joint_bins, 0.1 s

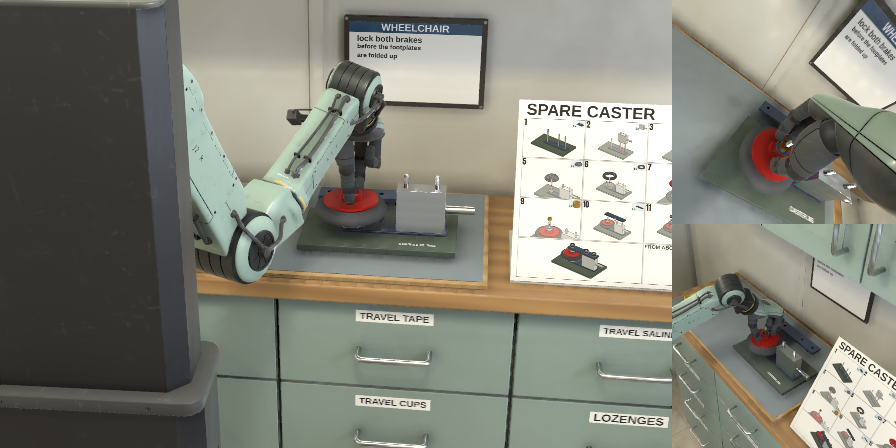R joints 27 22 96 16 -83 -22, 662 -218 1005, 4 0 -100, 100 -4 4, 30, tips 19 30 149, 31 80 150, 8 80 150, -13 52 68. Torso joints 748. Base. Camera -1099 -354 1788, 90 8 -43, 9 -100 0

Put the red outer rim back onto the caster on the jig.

128 128 127 128 129 128 35 128 128 128 128 128 128 128 128 128 128 128 128 128 128 128 128
